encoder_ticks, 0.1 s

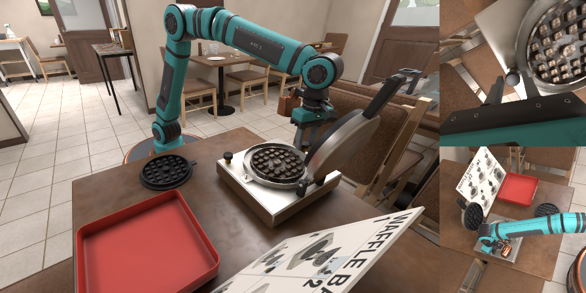R joints -20 20 86 0 74 -150, 800 268 851, 0 0 -100, -17 -99 0, 38. Camera 1151 -236 1200, -74 40 -54, 49 87 -2
1820,2272,3028,2045,2889,338,38

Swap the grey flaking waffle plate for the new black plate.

1820,2272,3027,2045,2891,724,43
